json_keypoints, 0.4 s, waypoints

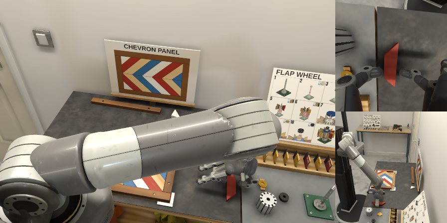R 521 -352 880, -1 6 -100, -23 97 6, 39, tips 0 -32 158, 30 124 157, 0 30 160, -30 123 158. Base. Camera -117 -325 1794, 68 26 -69, 38 -92 3
{"arm": {"points": [522.2, -359.3, 999.8, 527.2, -380.8, 878.1, 513.8, -323.2, 881.8], "thumb": [0.0, -32.4, 158.0], "index": [30.3, 124.2, 157.2], "middle": [0.0, 30.1, 160.4], "ring": [-30.3, 123.3, 158.4]}, "base": [0.0, 0.0, 0.000]}

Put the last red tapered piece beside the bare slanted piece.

{"arm": {"points": [522.0, -359.2, 987.2, 525.6, -374.8, 865.9, 515.0, -329.1, 868.9], "thumb": [0.0, -26.4, 158.0], "index": [30.3, 123.7, 157.6], "middle": [0.0, 22.9, 160.3], "ring": [-30.3, 124.4, 157.6]}, "base": [0.2, 0.0, 0.000]}
